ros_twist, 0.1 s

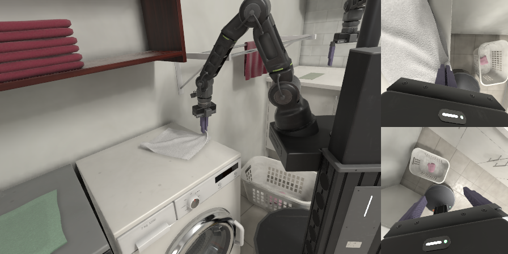R 434 -197 1144, 0 0 -100, 0 -100 0, 110. L 199 537 901, 10 9 -99, 55 -84 -2, 3. Camera -745 458 1377, 89 14 -43, 11 -99 -10

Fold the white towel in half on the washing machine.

right_twist: {linear: {x: 0.000, y: 0.000, z: 0.000}, angular: {x: 0.00, y: 0.00, z: 0.00}}
right_gripper: {position: 0.110}
left_twist: {linear: {x: -0.026, y: 0.011, z: 0.112}, angular: {x: 0.14, y: -0.09, z: 0.02}}
left_gripper: {position: 0.001}
